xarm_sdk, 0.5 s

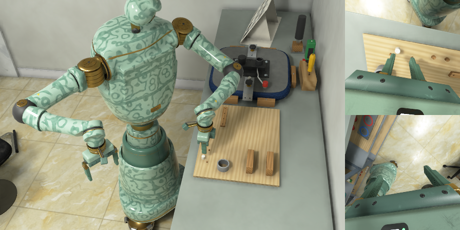R 359 -408 202, -1 0 -100, 0 -100 0, 110. L 440 54 68, 0 0 -100, -60 80 0, 38. Base. Camera 1371 -778 1367, -61 44 -66, 62 78 -6
right.set_servo_cartesian([358.7, -407.5, 201.9, -180.0, 0.4, 0.2])
right.set_gripper_position(850)
left.set_servo_cartesian([440.4, 54.0, 67.8, -179.9, 0.2, -143.1])
left.set_gripper_position(297)
base.move(0.0, 0.0, 0.0)

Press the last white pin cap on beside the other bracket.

right.set_servo_cartesian([358.4, -407.0, 202.2, -179.9, 0.4, 0.2])
left.set_servo_cartesian([444.5, 37.7, 64.3, -179.5, 0.3, -143.2])
base.move(-0.1, 0.1, 0.0)
